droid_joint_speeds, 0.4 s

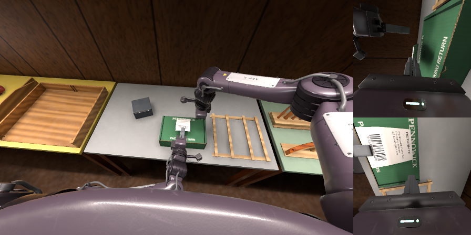R joints 86 18 -108 76 -65 -7 58, 560 -74 157, 16 0 -99, 99 1 16, 0. L joints 8 16 -78 88 69 -16 -71, 471 4 144, 98 -6 -17, -17 0 -98, 0. Torso joints 820. Base. Camera 127 5 759, 57 5 -82, 9 -100 0

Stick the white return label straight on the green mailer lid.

[0.00, 0.00, 0.00, 0.00, 0.00, 0.00, 0.00, 1.00, 0.00, -0.01, 0.00, -0.01, 0.00, 0.00, -0.01, 1.00, 0.000, 0.000, 0.000, 0.000]
